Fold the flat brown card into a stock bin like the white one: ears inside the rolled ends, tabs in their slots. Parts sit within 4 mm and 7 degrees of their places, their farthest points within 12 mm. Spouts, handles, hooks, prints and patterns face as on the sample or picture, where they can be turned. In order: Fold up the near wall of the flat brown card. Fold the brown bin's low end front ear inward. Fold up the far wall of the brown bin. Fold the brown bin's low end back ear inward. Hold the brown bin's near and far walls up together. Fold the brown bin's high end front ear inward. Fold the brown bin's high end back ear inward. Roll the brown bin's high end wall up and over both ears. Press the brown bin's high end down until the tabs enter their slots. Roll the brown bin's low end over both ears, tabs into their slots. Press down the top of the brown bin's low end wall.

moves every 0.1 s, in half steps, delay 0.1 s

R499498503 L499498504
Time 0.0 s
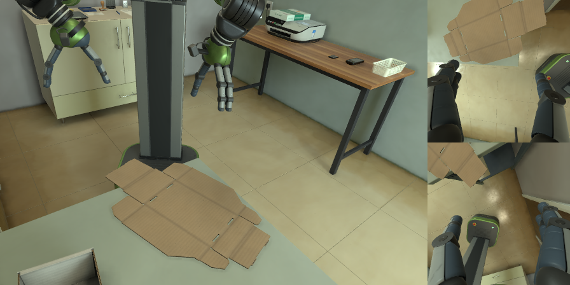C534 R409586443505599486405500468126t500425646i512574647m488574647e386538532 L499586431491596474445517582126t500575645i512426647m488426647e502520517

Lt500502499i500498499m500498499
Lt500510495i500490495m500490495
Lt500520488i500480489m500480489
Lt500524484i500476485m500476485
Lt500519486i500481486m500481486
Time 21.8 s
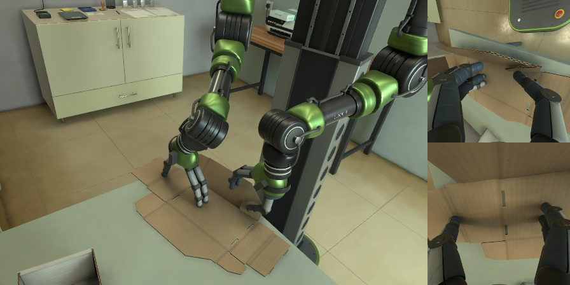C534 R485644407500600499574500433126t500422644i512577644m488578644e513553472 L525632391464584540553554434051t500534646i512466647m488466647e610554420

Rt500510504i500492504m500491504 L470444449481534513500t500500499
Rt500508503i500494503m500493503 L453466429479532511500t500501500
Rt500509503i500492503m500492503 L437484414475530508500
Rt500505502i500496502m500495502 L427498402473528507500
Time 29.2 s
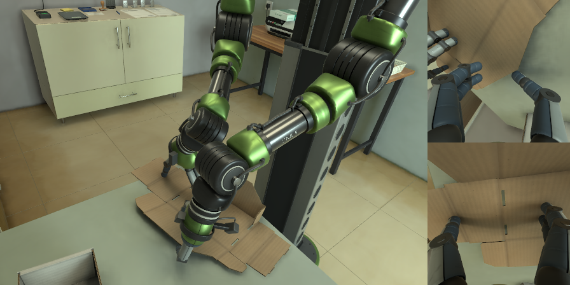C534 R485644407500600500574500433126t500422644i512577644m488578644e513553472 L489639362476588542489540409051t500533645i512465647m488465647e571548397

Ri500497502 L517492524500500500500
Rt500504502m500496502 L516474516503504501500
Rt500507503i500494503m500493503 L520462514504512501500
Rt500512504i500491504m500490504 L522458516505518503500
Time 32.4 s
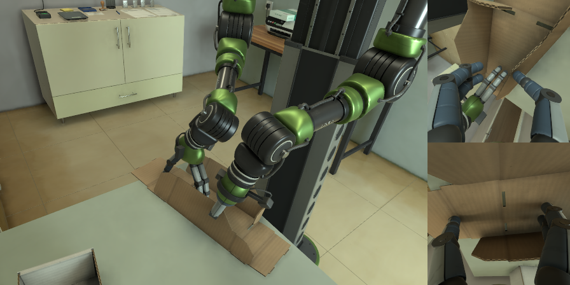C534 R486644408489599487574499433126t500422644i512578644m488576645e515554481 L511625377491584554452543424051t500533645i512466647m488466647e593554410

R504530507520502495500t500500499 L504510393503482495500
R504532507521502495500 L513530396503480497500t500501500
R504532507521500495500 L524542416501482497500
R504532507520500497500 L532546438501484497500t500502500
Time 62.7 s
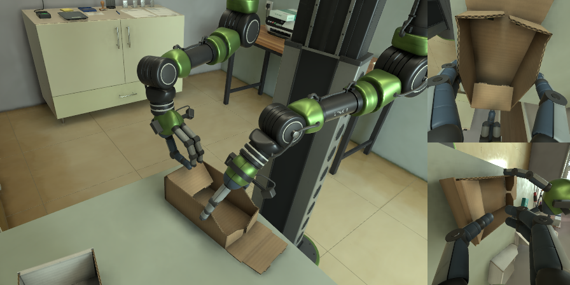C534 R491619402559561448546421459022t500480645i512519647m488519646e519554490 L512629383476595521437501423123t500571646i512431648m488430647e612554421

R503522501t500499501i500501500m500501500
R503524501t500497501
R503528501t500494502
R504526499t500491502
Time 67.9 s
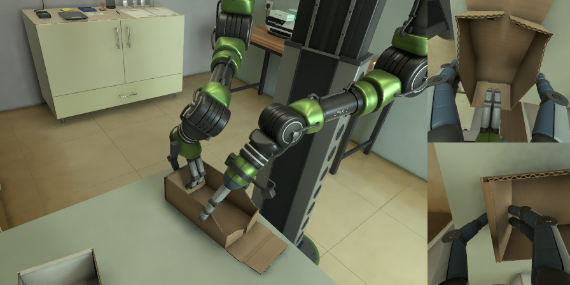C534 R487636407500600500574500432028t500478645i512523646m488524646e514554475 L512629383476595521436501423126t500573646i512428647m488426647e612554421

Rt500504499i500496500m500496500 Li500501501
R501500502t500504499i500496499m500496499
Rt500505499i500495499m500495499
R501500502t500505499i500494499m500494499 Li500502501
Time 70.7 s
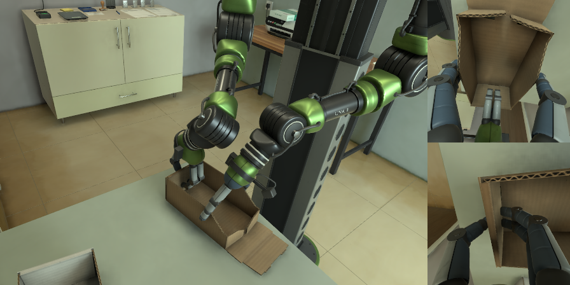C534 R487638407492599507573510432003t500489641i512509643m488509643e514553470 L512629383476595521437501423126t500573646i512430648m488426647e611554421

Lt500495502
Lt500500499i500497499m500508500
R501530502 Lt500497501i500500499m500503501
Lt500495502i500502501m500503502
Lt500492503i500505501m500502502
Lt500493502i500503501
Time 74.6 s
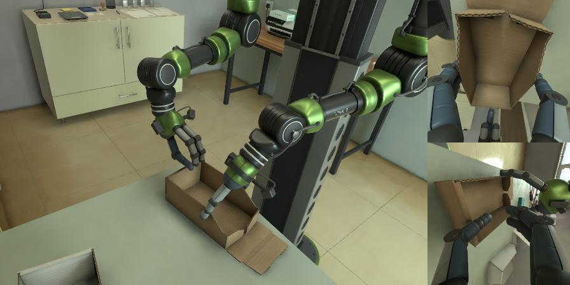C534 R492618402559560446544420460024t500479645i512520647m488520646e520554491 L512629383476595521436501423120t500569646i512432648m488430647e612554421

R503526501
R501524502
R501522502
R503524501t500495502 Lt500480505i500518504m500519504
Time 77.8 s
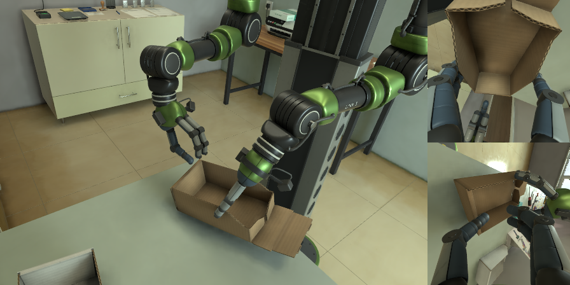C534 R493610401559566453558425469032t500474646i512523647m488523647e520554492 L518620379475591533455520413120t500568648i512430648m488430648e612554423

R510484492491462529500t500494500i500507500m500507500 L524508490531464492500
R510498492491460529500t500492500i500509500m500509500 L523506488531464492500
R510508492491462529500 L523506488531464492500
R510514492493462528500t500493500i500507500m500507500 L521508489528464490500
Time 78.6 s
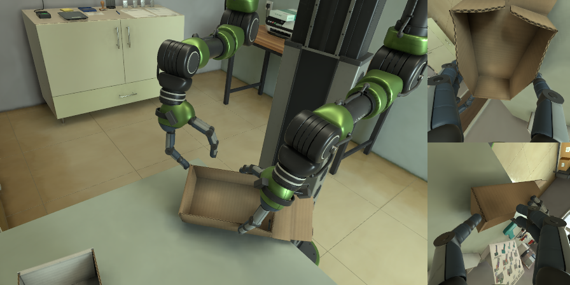C534 R495612398551581472586449509064t500458646i512540647m488540647e519554493 L525622375463578551497554416121t500568648i512430648m488430647e606554421

R510518492491462529500t500481500i500520500m500520500 L521510487528462490500
R510516492493462528500t500476500i500522500m500522500 L521510487528462490500
R511516494493462530500t500477499i500523499m500523499 L518510485528462490500
R511518494493462530500t500475494i500525494m500526494 L518508485526464489500t500475504i500524505m500525506
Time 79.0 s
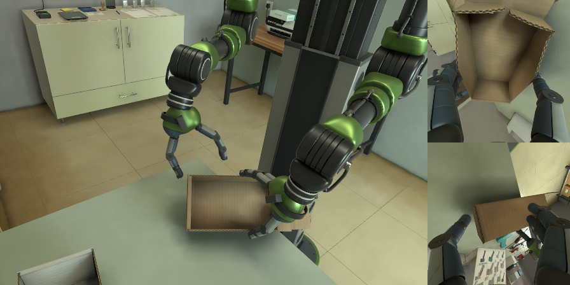C534 R497615397543588479588465531114t500433646i512564647m488564647e519554495 L527623373454570555516567428121t500567648i512429647m488428647e604554420

R511518494491462529500t500482493i500520493m500520493 L518508485525466487500
R510518492491462529500 L518510485523468488500
R510518492491462529500i500505497 L518510485521470489500t500477504i500527505m500528506
R510518492491462529500 L516510486521470487500
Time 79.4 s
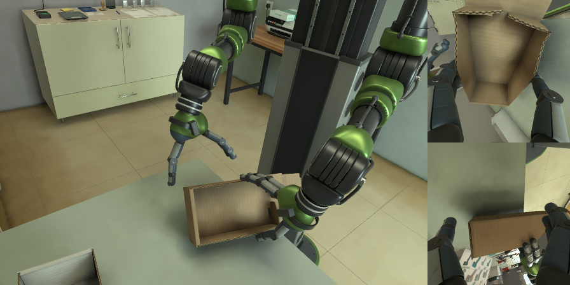C534 R498618396531593483584482552126t500416640i512583641m488583641e519554497 L530624370446563556530577443120t500565649i512428647m488426646e602554418

R510518492493462528500 L516510486520472485500
R510518492493464528500 L517512488520472483500t500480503i500530506m500531507
R508514493493470523500 L516512490516476484500
hold
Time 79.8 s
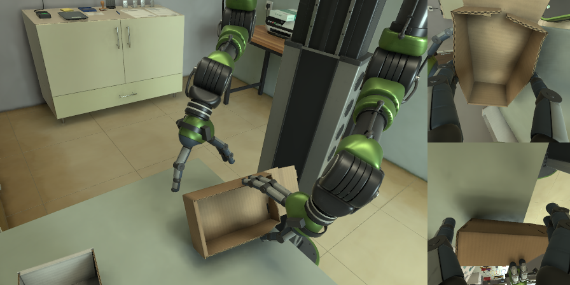C534 R499621395519597484572497569126t500415639i512584641m488584641e519554499 L532624368438557555537582457120t500562649i512425646m488424645e601554417

hold
R502500499 Li500533507m500535508
hold
hold
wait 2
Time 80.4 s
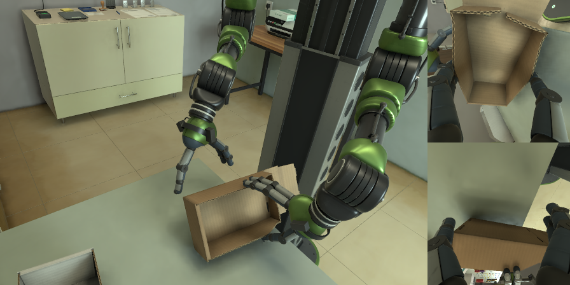C534 R499622395518597483570499571126t500415639i512584641m488584641e519554500 L532624368437555554537583459120t500562649i512425646m488424645e601555417

R499500498
Lt500484503i500534507m500536508
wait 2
R489480510 L504492501
R474464524 L501474502499498484500
R465450533 L497470505493506485500
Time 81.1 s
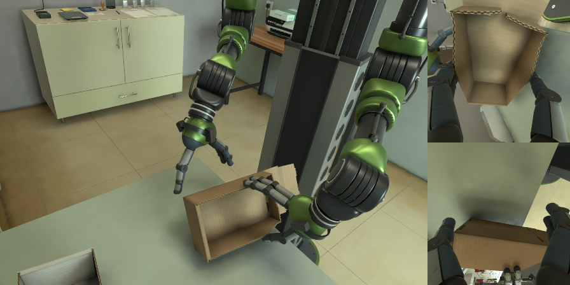C534 R498620395518597483570499571126t500415639i512584641m488584641e519553501 L532623368437556554538583459120t500563649i512427646m488425646e602555417

R464448536 L491478511486514490500
R467452534 L489490517477524495500i500527505m500529506
R472458531 L486498520472532499500i500524504m500526505
R479468524 L481500519469536502500
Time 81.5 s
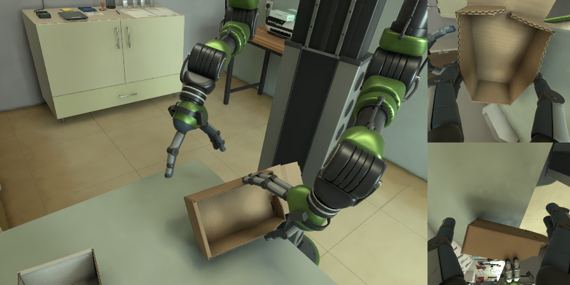C534 R492612401518597483570499571126t500415639i512584641m488584641e522553505 L531620369443562554537578448121t500570647i512432648m488431648e603554419

R482476517 L480500517470536504500
R489486512 L480496517470536506500
L480492517471536508500t500475505i500522504m500524505
L480490515469538508500
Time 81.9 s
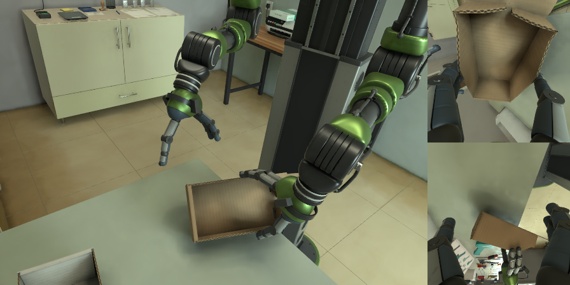C534 R489608403518597484570499571126t500415639i512584641m488584641e524552505 L528620372453571553522567429121t500570647i512432648m488432648e605554421

L480488515469538508500
L480488515469536508500
L482490517469536508500
L482492515469536508500
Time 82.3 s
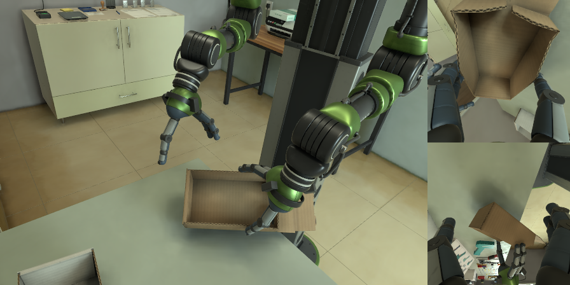C534 R489608404518597484570499571126t500415639i512584641m488584641e524552505 L524618374461578549501553415121t500570647i512432648m488432648e607554422

L482494515469536508500
L479498513469536508500
L479502513469536508500
L477506514469536508500
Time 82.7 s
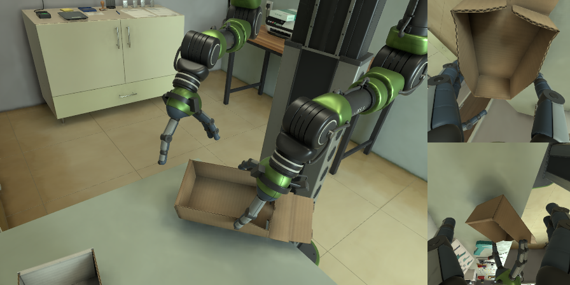C534 R489608404518597484570499571126t500415639i512584641m488584641e524552505 L521618376467585541480536409121t500570647i512432648m488432648e610554423

R502500499 L477510514470536510500
R506504498 L477514514470536510500
R509508495 L478518516470534510500
R512514492 L478520516467534509500
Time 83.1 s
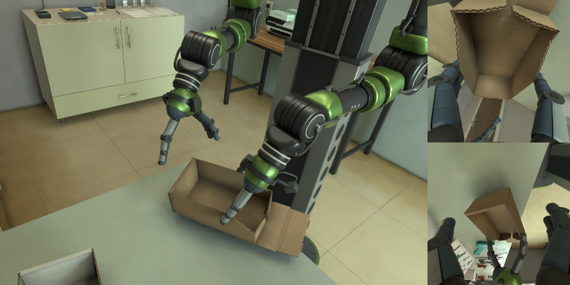C534 R489608403518597484570499571126t500415639i512584641m488584641e523552505 L517620378471590532459518411121t500570647i512432648m488432648e612554423

R515520489 L478524516469532508500
R520528485 L480524515475528508500
R525532479 L483522512481520506500
R526536476 L489518510489512504500
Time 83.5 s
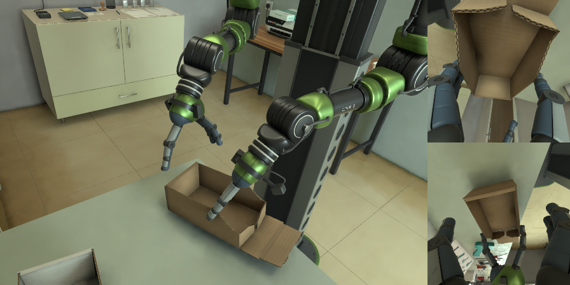C534 R492612401518597484570499571126t500415639i512584641m488584641e522553504 L513624380471593521443501418121t500570647i512432648m488432648e613553422

R528536476 L494518506
R528538478 L496518506
R526536478 L496516506
R518526485 L497512505
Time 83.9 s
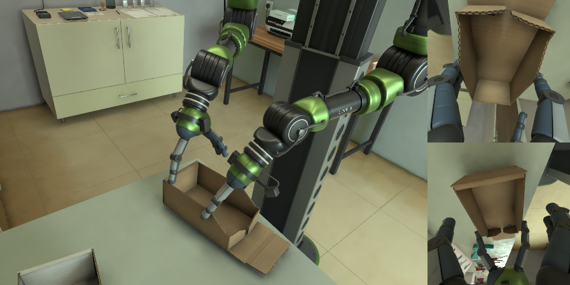C534 R497619397518597484570499571126t500415639i512584641m488584641e519553501 L511627381471594520440498420121t500570647i512432648m488431648e613554422

hold
hold
hold
Lt500474505i500521504m500523505
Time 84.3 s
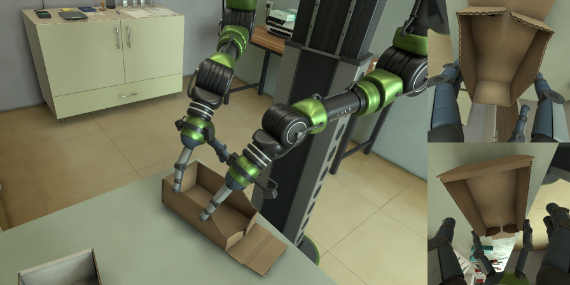C534 R498621395518597484570499571126t500415639i512584641m488584641e519553500 L511628381471593520440499420121t500570647i512432648m488431648e612554421

hold
hold
hold
R499498504
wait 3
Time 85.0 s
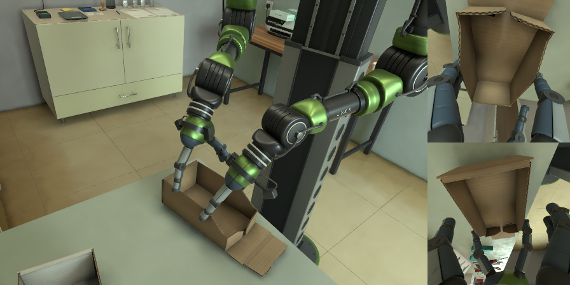C534 R498621395518597484570499571126t500415639i512584641m488584641e519553500 L511628381471593520440499420121t500570647i512432648m488431648e612554421

hold
L501498502500500500500
hold
hold
hold
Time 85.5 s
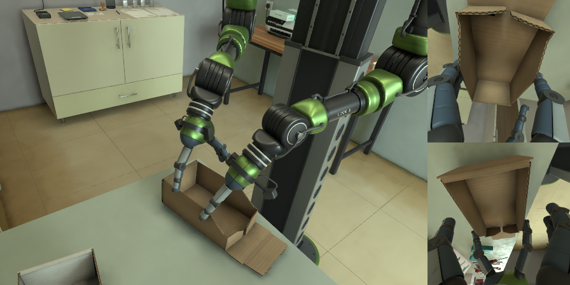C534 R498621395518597484570499571126t500415639i512584641m488584641e519553500 L511627381471593521440499420121t500569647i512432648m488431648e612554422

hold
L501498502500500500500
hold
hold
hold
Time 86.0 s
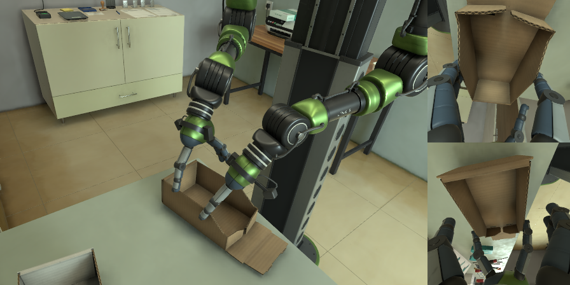C534 R498621395518597484570499571126t500415639i512584641m488584641e519553500 L511627381470593522440500420121t500569647i512432648m488431648e612554422

R503510484500496500500 Lt500479505i500517504m500518504
R507524470500492500500 Lt500492502i500506502m500507502
R507536470 Lt500501500i500499500m500499500
R505540484 Lt500501500
R503532497
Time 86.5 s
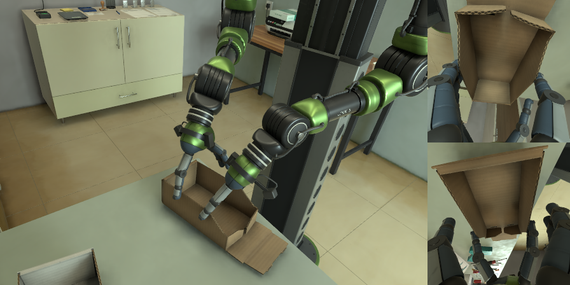C534 R499625391518597484568499574126t500415639i512584641m488584641e518554496 L511627381470593522440500420125t500571647i512430648m488429648e612554422

R503520501
hold
Lm500502501
R501500502 Lt500498501
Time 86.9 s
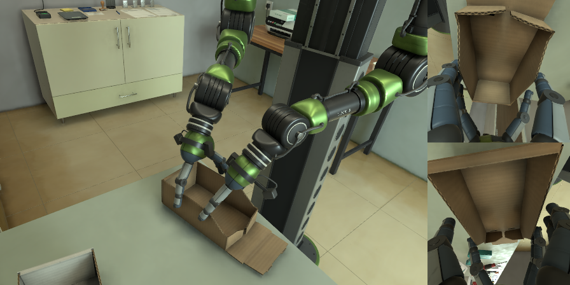C534 R499629391518597484568499574126t500415639i512584641m488584641e518554495 L511627381471593522440499420126t500572646i512430648m488429648e612554422

Rt500503502i500497502m500496503 Li500502501
Rt500511506i500490506m500488506 Lt500497501m500503501
Ri500490506m500488506
Rt500510504i500489504m500488504 Lt500497501
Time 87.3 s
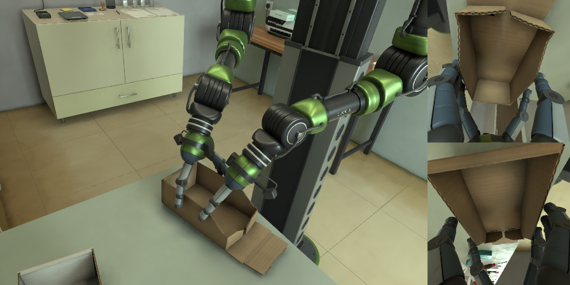C534 R499629391518597484568499574126t500423644i512577645m488576645e518554495 L511627381471593522440500420125t500572647i512430648m488429648e612554421

Rt500508502i500489502m500492502 Li500503501m500503501
Ri500494500m500494500
Rt500501500i500500501m500499500 L503500501t500497502m500503501
Rt500512504i500492503m500491503
Rt500524506i500482505m500482505 Lt500496502i500503501m500504501
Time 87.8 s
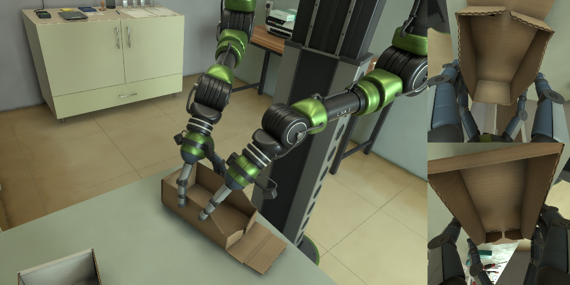C534 R499629391518597484568499574126t500428645i512571646m488571646e518554495 L511627381471593522440500420125t500572647i512430648m488429648e612554421

Rt500532505i500474504m500474505
Ri500475504m500474505
Ri500474504m500473505 L504494501496500499500i500504502m500504502
L506486498t500495502
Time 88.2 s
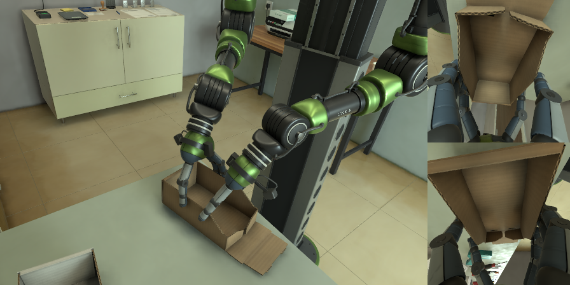C534 R499629391518597484568499574119t500433647i512569647m488570647e518554495 L511627381471593521440499420125t500572647i512430648m488429648e612554422

R501498502 L511468494496500499500t500495501
L516450490499498498500
L521448487506490498500i500504501m500504501
L523458486515482495500
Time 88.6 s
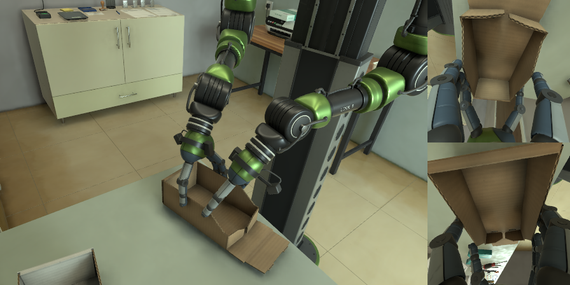C534 R499629391519597484568499574119t500433647i512569647m488570647e518554495 L513621380471594520441499419118t500568648i512433650m488433649e614553423

L525480487523474494500t500504499i500497499m500497499
L523494488527470493500t500506498i500494498m500494498
L525504487531466492500t500507497i500493497m500494497
L523506488531466492500t500500498i500499498m500499498
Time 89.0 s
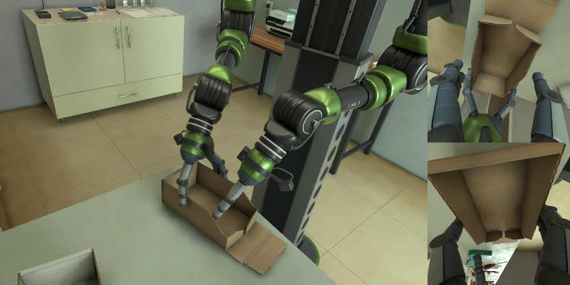C534 R499629391518597484568499574119t500433647i512569647m488570647e518554495 L517619378470591529456514411126t500572647i512429648m488429648e613553424

L523508488532464494500t500491499i500509499m500509499
L524508490532464494500t500489499i500510499m500510499
L524508490532464494500t500489499i500509499m500510499
L523506488531464492500t500489499i500509499m500510499
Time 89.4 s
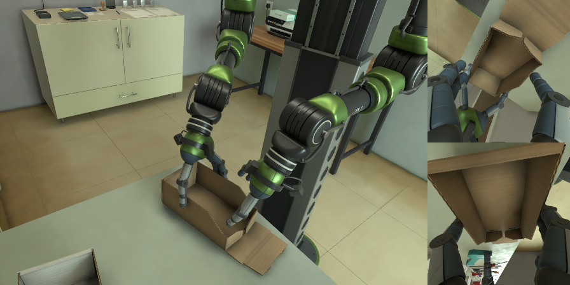C534 R499629391518597484568499574119t500433647i512569647m488570647e518554495 L521620376466585540476533409106t500562645i512439647m488439647e610554423

Rt500527504m500472505 L521506489531464492500t500488500i500511500m500511500
L521508487531464492500t500487500i500511500m500512500
L521508489532464494500t500487500i500512500m500512500
L521508487530464494500t500487500i500511500m500512500
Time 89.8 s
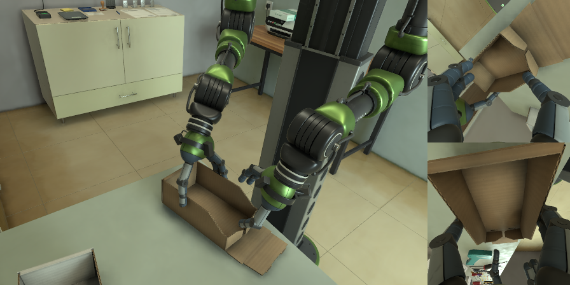C534 R499629391518597484568499574119t500433646i512569647m488570647e518554495 L524622373461579547497550414078t500547645i512452647m488453647e607554422

L521508487529462492500t500488500i500512500m500512500
L521506487529462492500t500488500i500512500m500512500
L521508487529462492500t500488500i500512500m500512500
L519508487529464492500t500488500i500512500m500512500
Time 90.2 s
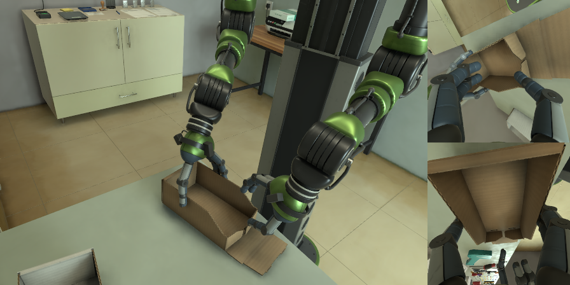C534 R499629391518597484568499574119t500433646i512569647m488570647e518554495 L527623371452572551517564425049t500532645i512465647m488467647e605554421

L521508487529464492500t500488500i500512500m500512500
L520506485529462492500t500489500i500512500m500512500
L520508485530462494500t500495500i500512500m500510500
L520508485530462494500t500496500i500506500m500505500
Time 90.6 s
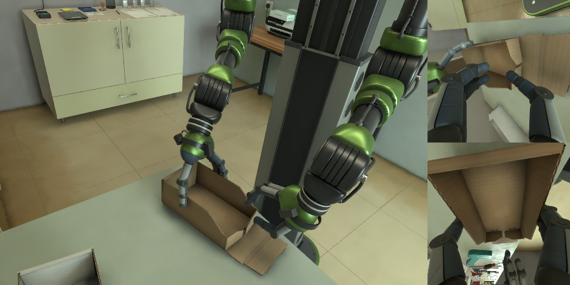C534 R499629391518597484568499574119t500433646i512569647m488570647e518554495 L530624368444565551535575443023t500520645i512479647m488480647e603554419

L520508485531464492500t500499500i500501500m500501500
L521506482531464492500t500494499i500503499m500503499
L521506482531464492500t500499500i500502500m500502500
L524508483529462492500t500497499i500504499m500503499
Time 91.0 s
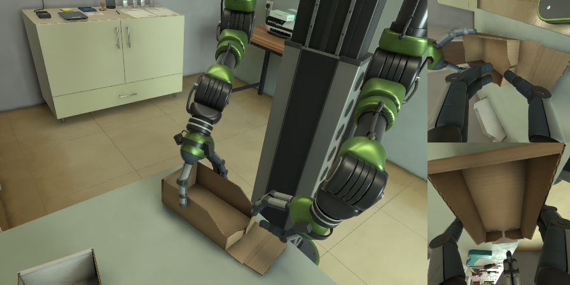C534 R499629391518597484568499574119t500433646i512569647m488570647e518554495 L534625365435558549548581467015t500516645i512483647m488483646e601555416

L523508482529462492500t500501500i500501500m500501500
L523508482529464492500
L523508482531464492500t500501501
L524506483531464492500
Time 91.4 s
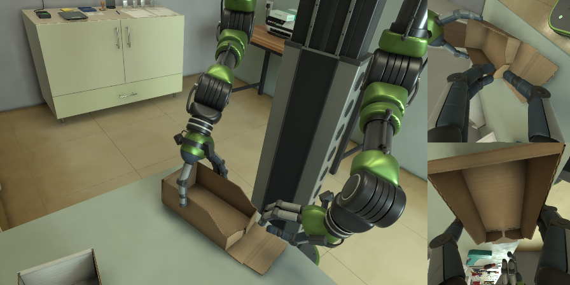C534 R499629391518597484568499574119t500433646i512569647m488570647e518554495 L537627362427553544556583493015t500517645i512484646m488484646e600554414

L526506483531464492500
L526506483531464492500
L528508482532466494500
L528508482533466493500
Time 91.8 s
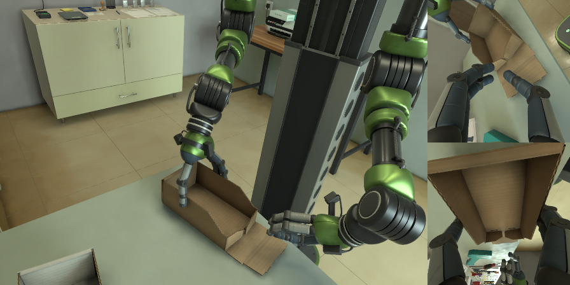C534 R499629391518597484568499574119t500433646i512569647m488570647e518554495 L542628358421549537558579521015t500517646i512484646m488484646e599554410

L530508482533466493500
L530508482533466491500
Rt500527504i500473505m500471505 L530506483533466491500
L532506483533466493500
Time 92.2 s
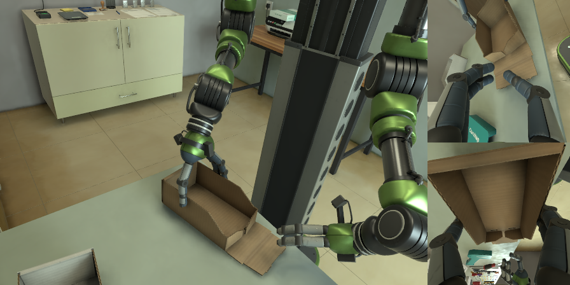C534 R499629391518597484568499574119t500433646i512569647m488570647e518554495 L546629355416545530554569547015t500517646i512484646m488484646e599554406

L533506485533468493500
L531506485532470494500
L522504490523480494500
hold
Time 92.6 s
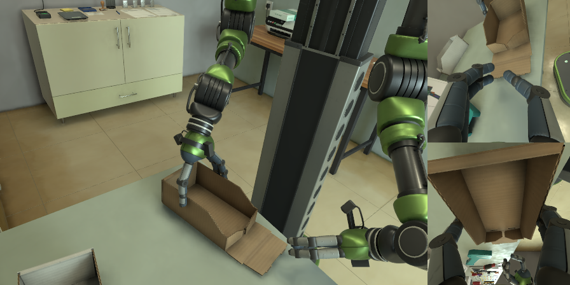C534 R499629391518597484568499574119t500432646i512569647m488569647e518554495 L551631352413544523547557568015t500517646i512484646m488484646e599554402

L504500501504496499500
hold
hold
hold
